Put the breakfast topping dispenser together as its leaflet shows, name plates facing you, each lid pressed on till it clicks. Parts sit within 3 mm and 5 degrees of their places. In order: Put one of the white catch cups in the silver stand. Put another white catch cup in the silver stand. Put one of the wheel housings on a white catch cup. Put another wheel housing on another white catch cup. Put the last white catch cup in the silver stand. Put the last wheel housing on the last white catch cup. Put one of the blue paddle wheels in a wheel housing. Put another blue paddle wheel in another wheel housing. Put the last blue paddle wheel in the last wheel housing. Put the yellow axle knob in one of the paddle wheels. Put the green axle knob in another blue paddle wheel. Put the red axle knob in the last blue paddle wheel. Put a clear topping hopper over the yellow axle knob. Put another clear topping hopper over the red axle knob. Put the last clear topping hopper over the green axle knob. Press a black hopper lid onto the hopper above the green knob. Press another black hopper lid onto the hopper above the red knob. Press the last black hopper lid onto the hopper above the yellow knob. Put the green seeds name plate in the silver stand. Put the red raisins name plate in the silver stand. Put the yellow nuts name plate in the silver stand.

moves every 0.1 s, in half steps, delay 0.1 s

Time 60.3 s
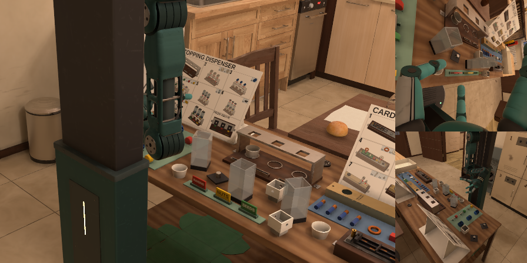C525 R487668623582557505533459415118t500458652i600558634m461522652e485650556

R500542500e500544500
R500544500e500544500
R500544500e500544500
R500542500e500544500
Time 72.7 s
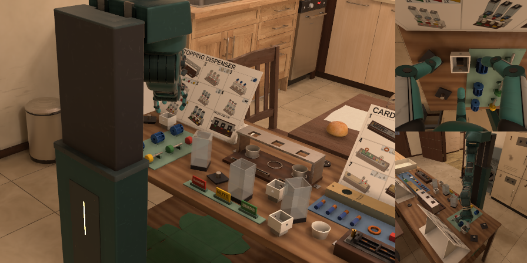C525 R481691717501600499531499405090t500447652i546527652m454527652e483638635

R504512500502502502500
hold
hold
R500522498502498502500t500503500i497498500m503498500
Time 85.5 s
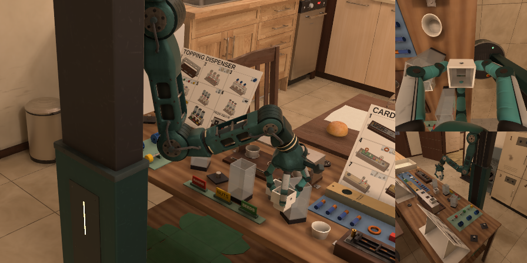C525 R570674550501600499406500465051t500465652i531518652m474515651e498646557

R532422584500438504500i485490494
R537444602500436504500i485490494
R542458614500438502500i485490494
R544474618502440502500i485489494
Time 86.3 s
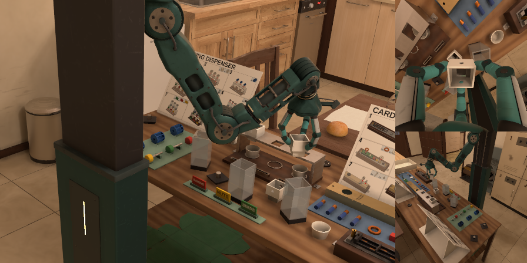C525 R586656592500600497466497406051t500465652i531518652m474515651e527634570

R544520618504444500500i486489494m508495497
R542532616504442500500i486489494m508495497
R542542606504442498500i486489494m508495497
R532554580504448498500i486489494m508494497
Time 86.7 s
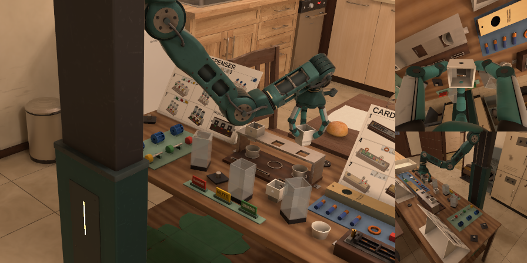C525 R595661616499600499506499400051t500465652i531518652m474515651e538622581

R521558551504458498500i486488494
R509552524502476498500i486488494
R502540506502492498500i486488494
R500524500i486488495m508494498
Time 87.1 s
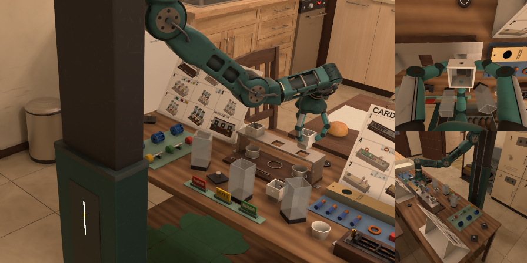C525 R599672626500600500530499405051t500465652i531518651m474515651e543616586

Ri486488495m508494498
Ri486488494m508494497
Ri486488494m508494497
Ri486488494m508494497
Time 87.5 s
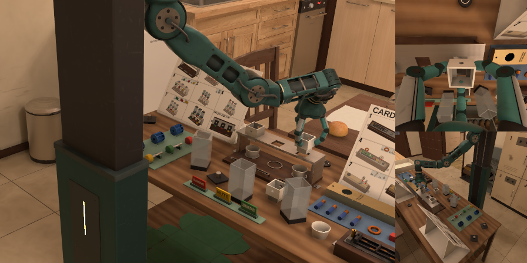C525 R599674626501600500530500405051t500465652i531518652m474515651e542616585

R498502500500498502500i486488495m508494497
R498506502498496504500i487487495m508494497
R498512502i487487494m508494497
R500518502i487487494m508494497
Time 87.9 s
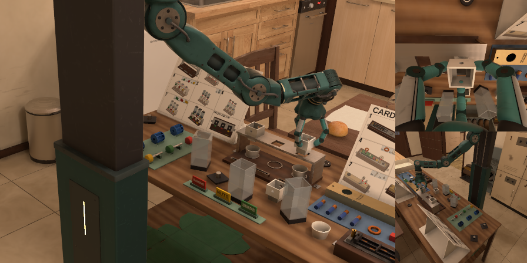C525 R599676626499600500532500405051t500465652i531518652m474515651e544615586

R500522500i487487494m508494497
R500522500t500513496i487487494m507494497
R500522500i487487494m507494497
R500520500i487487494m507494497
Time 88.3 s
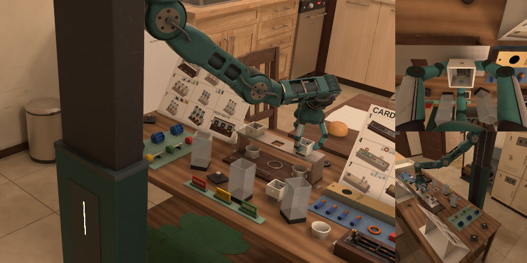C525 R599680626499600500532500405051t500465652i531518651m474515651e544614586

R500512500i487487494m507494497
Ri487487494m507494497
Ri487487495m507494498
Ri487487495m507495498
Rt500491500i506503500m495503500
Rt500490500
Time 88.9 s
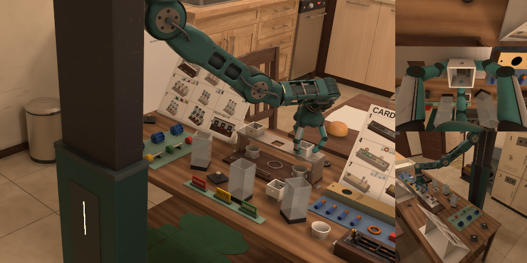C525 R599682626499600500532500405051t500465652i531518651m473515651e544614586

Rt500490501i506504501
Rt500490500i507504500m494503500
Rt500496501m493504501
Rt500499500i503502500m492504501
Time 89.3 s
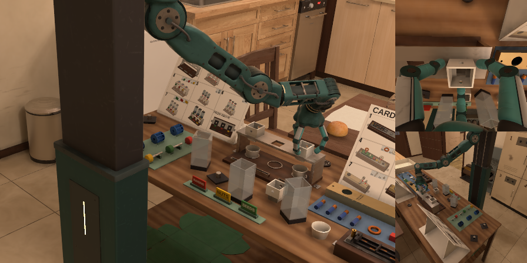C525 R599682626499600500532500405070t500453652i538522652m467519651e544614586

Rm494504501
Ri500500501
Rt500501500
hold
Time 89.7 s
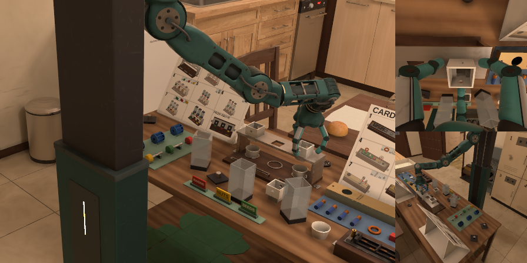C525 R599682626499600500532500405076t500454652i540523653m460523652e544614586

hold
Rt500502500i509505500m501499500
hold
Ri509505500
Ri509505499
Ri509505499
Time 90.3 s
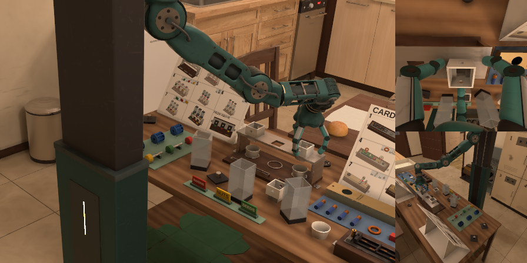C525 R599682626499600500532500405081t500455652i549528653m461522652e544614586

Ri509505499
Ri509505499
Ri509505498
Ri509505498
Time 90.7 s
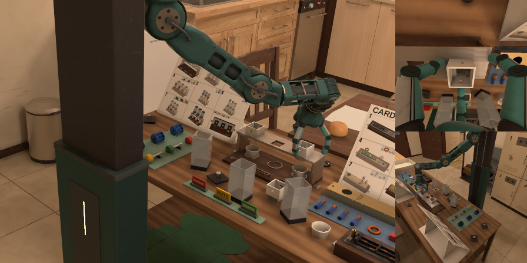C525 R599682626499600500532500405089t500455652i560534652m461522652e544614586

Ri509505498
Ri509505497
Ri508505497
R500496500i513508494
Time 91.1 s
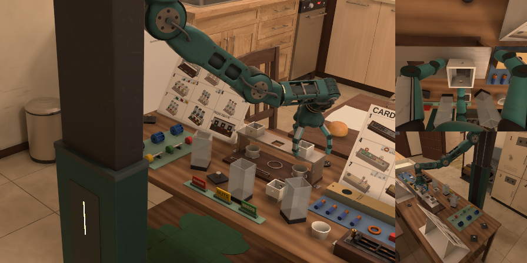C525 R599682626499600500532500405097t500456652i570540649m461522652e544614586

R500474500i512507494
R498452500i510506495
R492444494501500490500i507504496
R481450487501500482500i505503498
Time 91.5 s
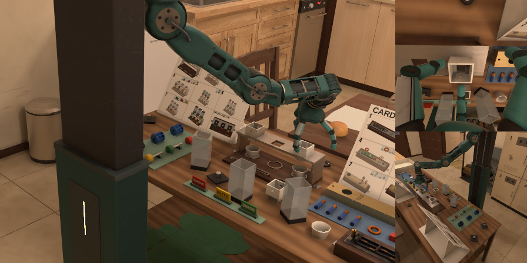C525 R599675626500600500532500405106t500456652i583548643m461522652e542617585

R473454479501502476500i504503498
R460462466501498472500i504502498
R449472451500494468500i504502498
R441480439500490466500i504502498
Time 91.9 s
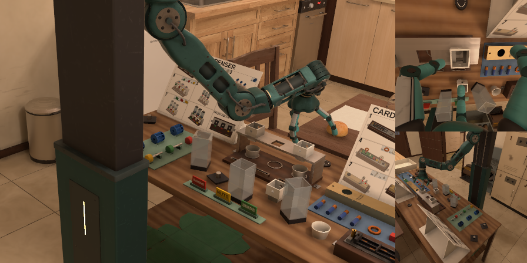C525 R593666620519598501532495405110t500456652i587550641m461522652e527632580

R434490419498486462500i504502498
R429500398498484460500i504502498
R432512385498480460500i504502498
R442520381496478462500i504502498
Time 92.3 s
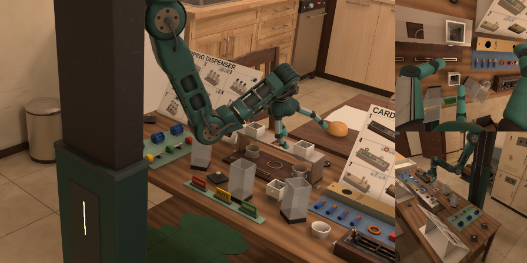C525 R580664603545589504539485409113t500456652i592553639m461522652e503645567

R456528378496478464500i504502497
R468536376496478468500i504502497
R482542375496478470500i504502497
R495546374497476472500t500501500
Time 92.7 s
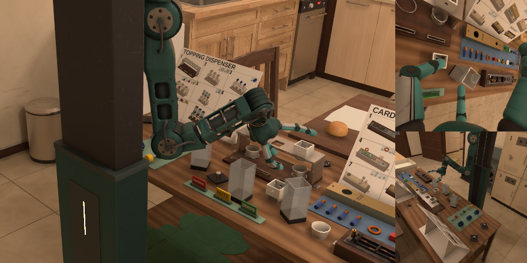C525 R572670578564576512548473417116t500456652i596555636m461522652e482648561

R510550377497474476500i503502498
R524556381497474478500
R542562388499472480500
R557566401501470484500
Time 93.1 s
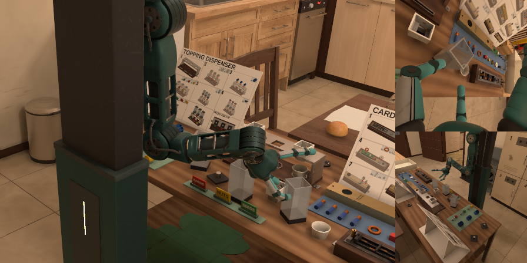C525 R574680553573563525557463427119t500457652i600558634m461522652e488648557

R566564428501470490500
R568560456500472496500t500501500
R557548487500478498500
R544534508500486500500
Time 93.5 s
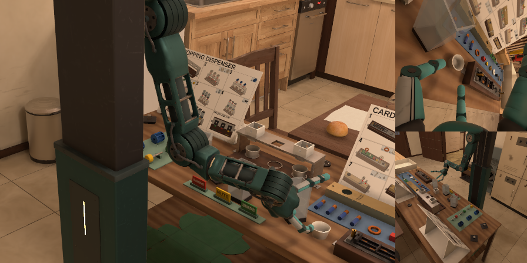C525 R588692541571557542569459440119t500457652i600558634m461522652e508642543

R523520513
R508508506498498502500
hold
hold
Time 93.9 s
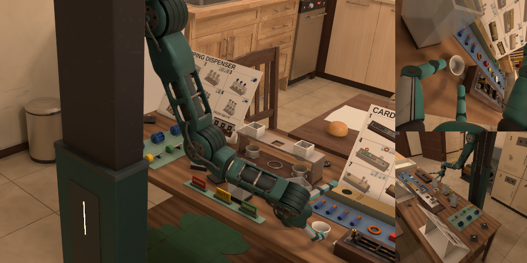C525 R592696542568558545572459443118t500457652i600558634m461522652e512640541

R512508507
R523518517500502500500
R529522521
R527522519
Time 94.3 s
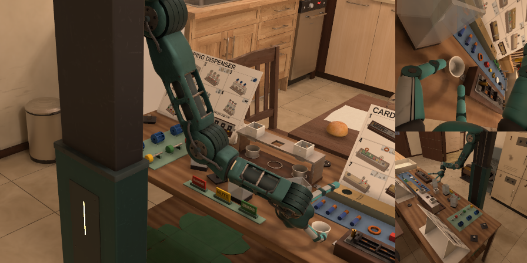C525 R595699544568558545571459443118t500457652i600558634m461522652e515638541

R525520517
R521518515
R513510509
R504504504
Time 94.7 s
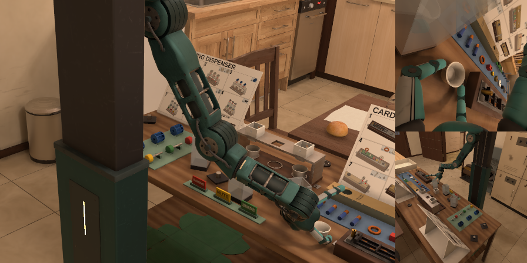C525 R600703548569558545571459443118t500457652i600558634m461522652e520635540

hold
hold
Rt500506499m508495500
Rm509495500
Rm509495500
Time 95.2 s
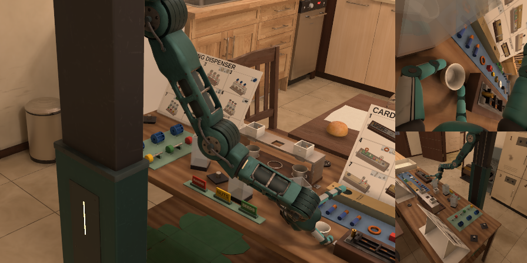C525 R600703548569558545571459443117t500458652i600558634m463522652e520635540

hold
Rt500504499m506496500
Rt500507498m508495499
Rt500508497m510494498
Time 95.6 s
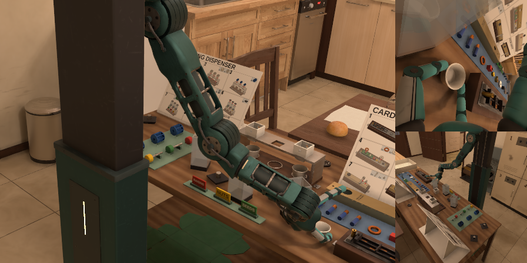C525 R600703548569558544571459443109t500462652i600558634m469518653e520635540

Rt500509497m511494497
Rt500510497m511493496
hold
hold
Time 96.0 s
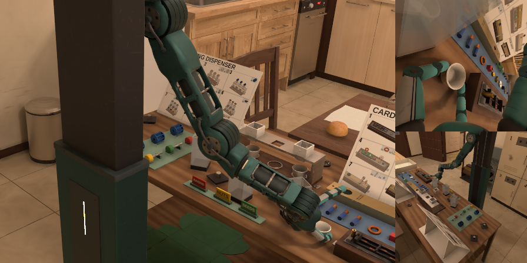C525 R600703548569558544571459443107t500464651i600558634m470517653e520635540

R502472498496504498500
R504440498492508496500
R508412498486514495500
R512396495480518493500
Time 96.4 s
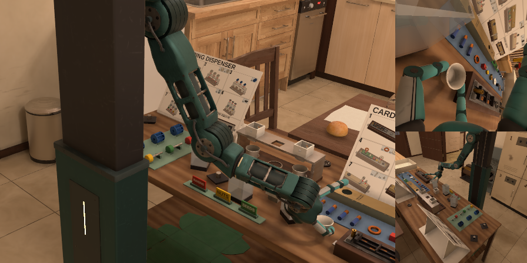C525 R602692547572559537567455441107t500464651i600558634m470517653e514640545

R510390503480518493500
R505394518484514493500
R490412543488510495500
R471434566492504498500
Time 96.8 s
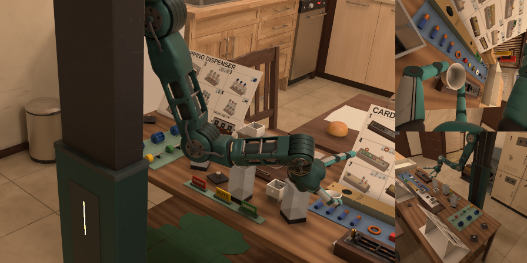C525 R602671550577560521559444441107t500464651i600558634m470517653e508643551

R453458589
R443478605500496500500
R438498611502492500500
R438510609502490500500
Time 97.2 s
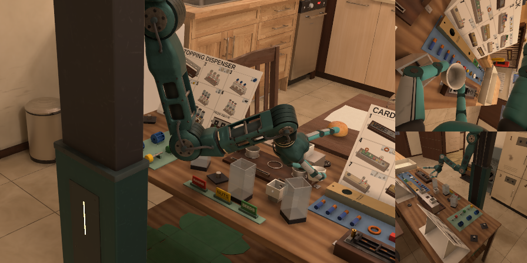C525 R591665571577560521560444443107t500464651i600558634m470517653e498646559

R437520607504490502500
R439526607506488502500
R441532607508488504500
R443536607508486504500
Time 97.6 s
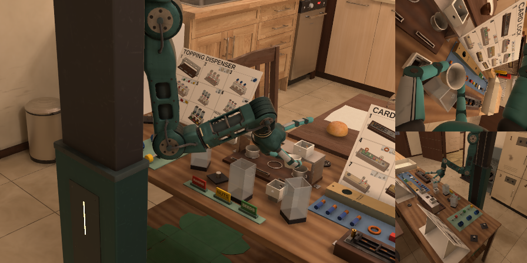C525 R579671593574561529565447446107t500464651i600558634m470517653e486648562

R448542609508484504500
R454548609510482503500
R463556606512480505500
R473562604514478505500
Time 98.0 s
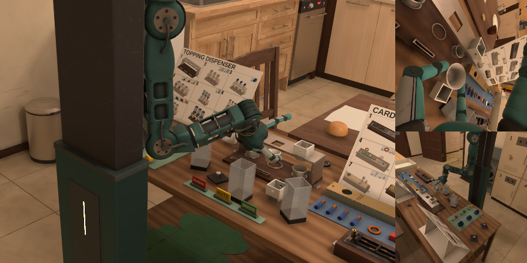C525 R569680616568561541572452450107t500464651i600558634m470517653e481648562

R493560589516478505500
R510556570516480505500
R520546545512486503500
R522534529
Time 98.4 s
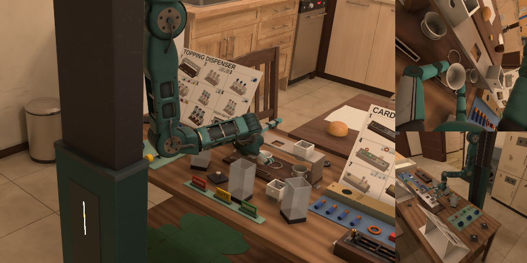C525 R569692632560558555580459456107t500464651i600558634m470517653e488648565

R517518513
hold
hold
hold
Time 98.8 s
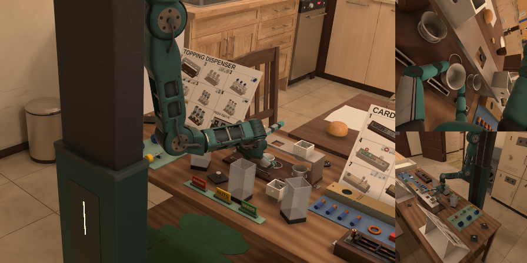C525 R571694634560557556580459456107t500464651i600558634m470517653e491648566

R513506513
R525512525502500500500
R532512532
R532510530
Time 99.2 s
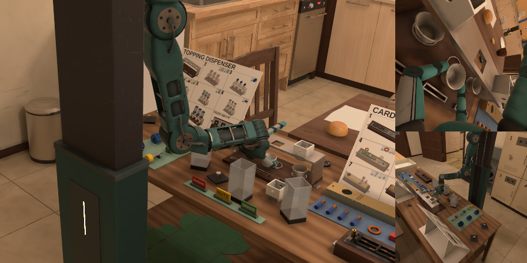C525 R575696638560557556580459456107t500464651i600558634m470517653e496647569

R530510529
R525512525
R517514517
R508516508
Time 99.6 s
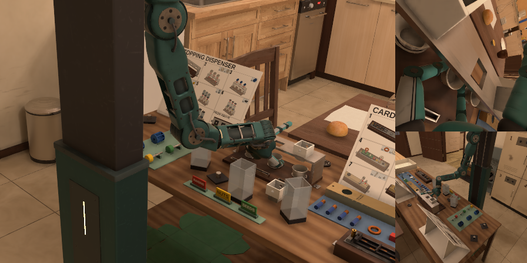C525 R581699643560557556580459456107t500464651i600558634m470517653e503644573

R502512502
hold
hold
Rt500495500m491505500
Rt500492500
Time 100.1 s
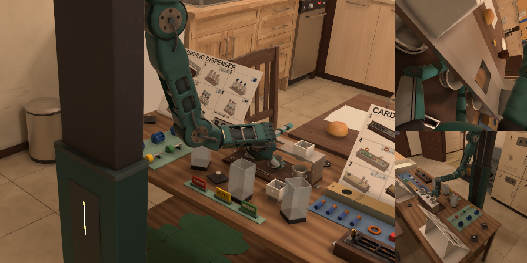C525 R581700643560557556580459456107t500464651i600558634m470517653e504644574

Rt500489500m490506500
Rt500494501m492505500
Rt500499501m498501499
Rt500502501
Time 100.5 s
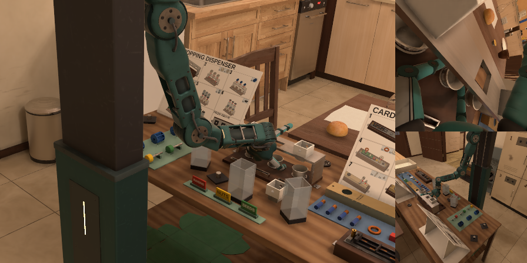C525 R581700643560557556580459456122t500454651i600558634m459523653e504644574

Rm502499500
Rt500502500
Rm501499500
Rt500502500
Rt500501500
hold
R498498496t500481501i474485518m492504500
R485486485t500486501i466480519
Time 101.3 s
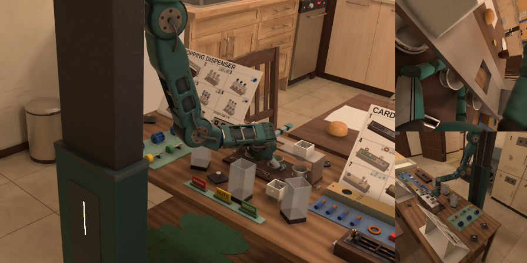C525 R581700643560557556580459456118t500454652i596555637m460523653e503644573

R470472471t500492500i467481515
R462464464500498498500i481489505
R462462464496494494500i488493501
R472458465481482481500i489494500
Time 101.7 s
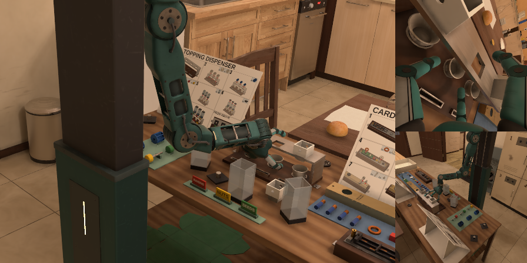C525 R574693636560557557580458458103t500446652i562536652m454526653e494647568

R484456469468466468500i490494500
R496454470466454458500t500497500i490494500
R504452468466446456500t500499500i491495500
R506452466468442456500i496497500
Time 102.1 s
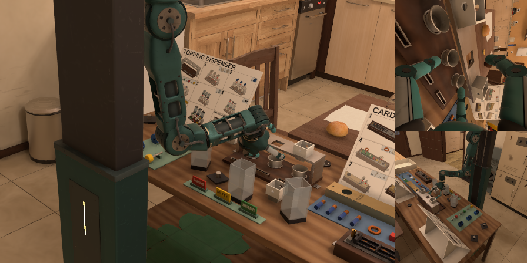C525 R572685631558555561574434488095t500445652i552530652m454527653e491647567

R508454466470440458500t500502500i496498500
R510460465470438460500t500503500i495497500m505497500
R512464465470436462500t500501500i498499500m499500500
R512470463470434465500m499500500
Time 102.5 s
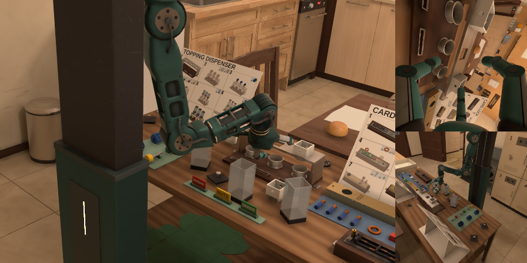C525 R573675623542554573542417537088t500447652i545526652m456525653e496647567

R510474463470434467500
R508478464470436469500
R508482464468438472500
R506488466469438474500
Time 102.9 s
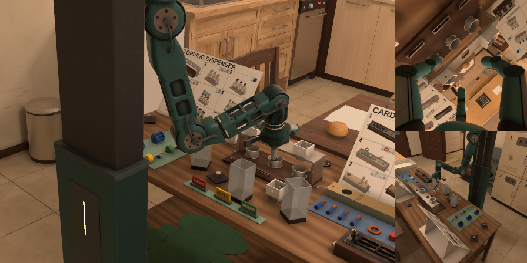C525 R574671615520564575499424565090t500446652i546527652m454527653e503645568

R506492468471440475500
R504496468469440478500
R504500466467442478500
R502504466467442480500
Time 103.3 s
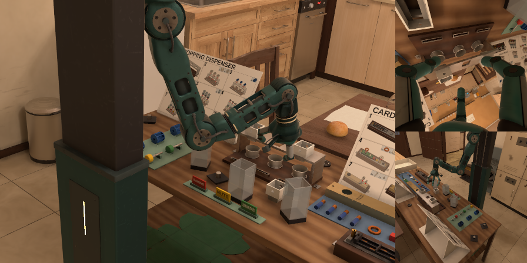C525 R575670607501578563458443571090t500446652i546527652m454527653e509643569

R500510468465442482500
R500516468463444482500
R500522468461444480500
R498530466461442480500
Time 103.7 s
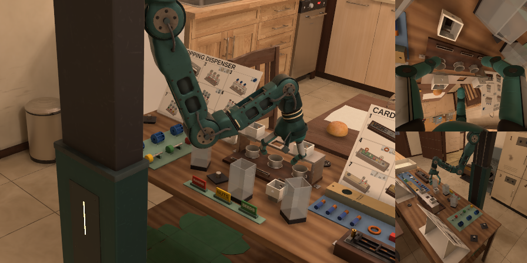C525 R575673600491592539425468558090t500446652i546527652m454527653e509643570

R496542468459442482500
R495558472457446480500
R495568478461450478500
R495566486473464483500
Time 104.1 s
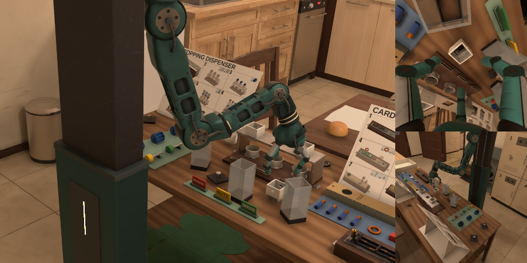C525 R574685593495600507404493529090t500446652i546527652m454527653e502645570

R498552494485480489500
R498530498
R500512500500498498500
R500502500
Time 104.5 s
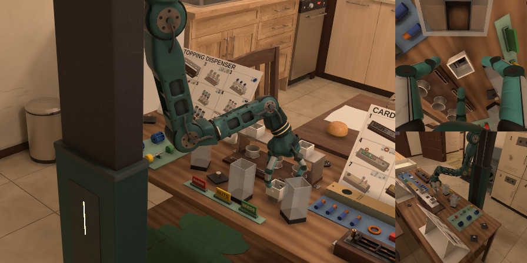C525 R574692592499600500402500520090t500446652i546527652m454527653e498646569

hold
R498502500t500503500i498499500m502499500
R498520502t500508500i493496500m507496500
R498540502500502498500t500512500i490494500m510494500
R498544502t500512500i490494500m510494500
